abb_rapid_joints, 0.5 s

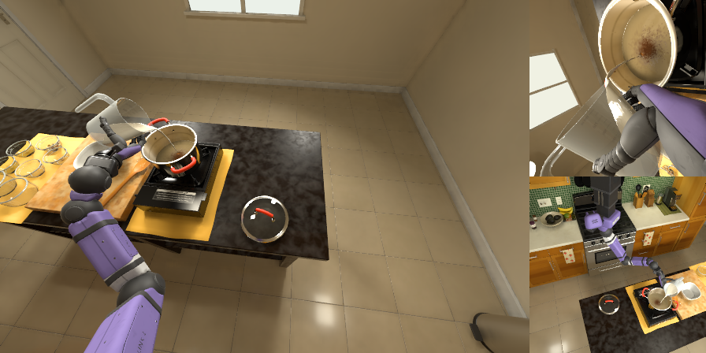R joints -95 30 94 43 -46 132, 109 706 1258, 17 94 29, 45 19 -87, 93, tips 15 -11 122, 21 112 113, 4 110 120, -13 108 118, -28 104 96. Torso joints 409. Base. Head 55 58. Camera 240 56 1678, 31 43 -85, 82 -57 0
MoveAbsJ [-94.8,30.3,94.4,42.7,-45.7,131.9], vmax, fine, tool0;
g_MoveTo 93.1;
Set_thumb [15.3,-10.6,121.9];
Set_index [20.9,112.3,112.9];
Set_middle [3.7,110.4,120.1];
Set_ring [-12.7,107.6,117.9];
Set_little [-28.2,103.8,96.3];
Set_torso [408.8];
Set_base [0.0,0.0,0.0];
Set_head [54.9,57.9];

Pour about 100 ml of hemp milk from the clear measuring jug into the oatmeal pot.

MoveAbsJ [-93.7,29.7,95.2,39.7,-47.1,138.3], vmax, fine, tool0;
g_MoveTo 92.5;
Set_thumb [13.3,31.4,119.9];
Set_index [21.0,94.1,118.0];
Set_middle [4.7,87.4,123.1];
Set_ring [-11.4,92.6,122.0];
Set_base [-0.1,0.1,0.0];
Set_head [54.8,58.0];
